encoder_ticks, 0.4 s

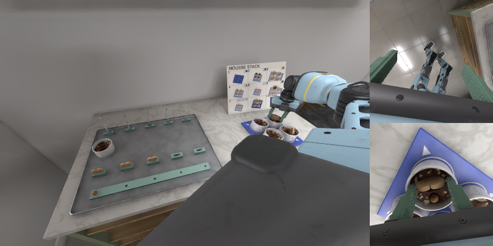R joints 77 91 -78 49 104 -74 24, 264 -816 62, 0 -1 -100, -92 -38 0, 52. L joints 144 74 -86 129 121 -111 90, 303 332 335, -1 0 -100, 49 -87 -1, 110. Torso joints 454. Base. Head -39 42. Camera 149 -53 536, 57 -47 -67, -64 -77 0
2927,3085,1163,2605,3237,1204,2315,52,3687,2894,1066,3516,3430,780,3078,110,454,0,0,2048,1599,2526

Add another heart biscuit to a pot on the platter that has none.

2937,3094,1177,2615,3221,1186,2322,47,3687,2895,1066,3516,3430,780,3077,110,454,0,0,2048,1599,2526
